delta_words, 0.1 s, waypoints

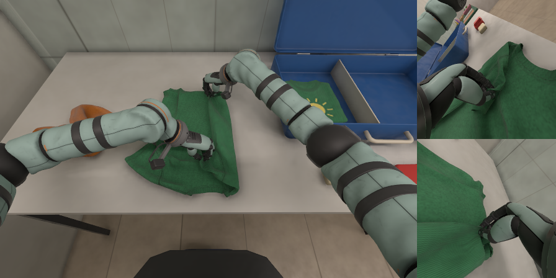R 9 469 502, -4 99 10, -77 -9 63, 0, tips 14 37 103, 18 48 105, 3 43 103. L -19 468 245, 3 100 1, -98 3 -18, 0, tips 14 -35 103, 18 -47 105, 4 -47 104. Base. Head 0 44. Camera 496, 0 84 55, 100 0 0

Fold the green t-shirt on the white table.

R left 2 down 2 cw 1 open 1t501509496i499490497m500501500 L left 9 down 3 near 1 tipaway 0t501490496i499508496m500502499 B500500500 E498497
